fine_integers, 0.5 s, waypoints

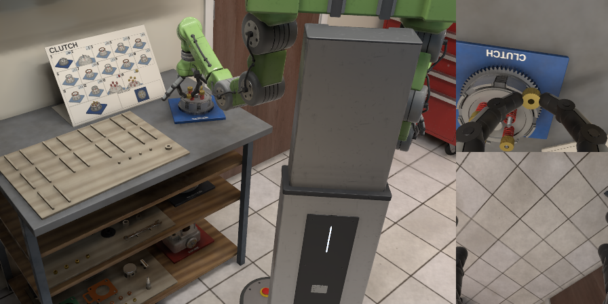R 350 -297 85, 0 0 -100, 0 100 0, 126, tips 18 -74 147, 18 74 147, -18 74 147, -18 -74 147. L 447 457 117, 0 0 -100, -40 92 0, 126, tips 18 103 129, 18 -104 128, -18 -15 148, -18 15 148. Base. Camera -1206 246 976, 83 3 -55, 6 -100 3
34959,-29666,8517,-2,-31403,2,12610,1844,-7383,14668,1842,7365,14673,-1842,7365,14673,-1842,-7364,14674,44656,45680,11690,6384,-30720,-6,12610,1842,10316,12858,1842,-10417,12771,-1842,-1548,14762,-1842,1472,14750,0,0,0

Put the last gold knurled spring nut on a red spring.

34978,-29651,8507,-2,-31401,-17,12610,1844,-7381,14668,1842,7362,14674,-1842,7362,14674,-1842,-7362,14674,50962,44583,12402,15344,-27477,19,12610,1842,10322,12853,1842,-10493,12597,-1842,-282,14278,-1842,241,14258,33,-45,-2
